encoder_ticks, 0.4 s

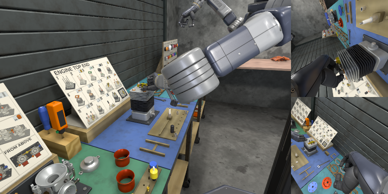R joints 74 87 -43 72 94 -102 -15, 459 -442 466, -6 17 -98, 94 34 0, 12, tips 17 28 106, 18 66 108, 7 44 74, -10 41 66, -21 39 59. L joints 39 65 -113 93 -30 -22 22, 575 11 184, 93 -3 -37, 4 100 1, 0, tips 16 -40 123, 16 -60 126, 6 -45 63, -10 -43 56, -22 -42 51. Torso joints 674. Base. Camera 231 735 457, 39 -84 -37, -91 -41 -4
2886,3039,1564,2865,3119,883,1873,12,17,28,106,18,66,108,7,44,74,-10,41,66,-21,39,59,2491,2787,759,3110,1708,1794,2303,0,16,-40,123,16,-60,126,6,-45,63,-10,-43,56,-22,-42,51,674,0,0,2048

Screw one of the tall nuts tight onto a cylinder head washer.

2890,3039,1566,2870,3121,881,1875,13,18,27,107,17,67,108,7,44,74,-10,41,66,-21,39,59,2561,2755,825,3048,1618,2108,2289,0,18,-71,107,24,-21,103,6,-44,64,-11,-43,56,-22,-42,51,674,0,0,2048
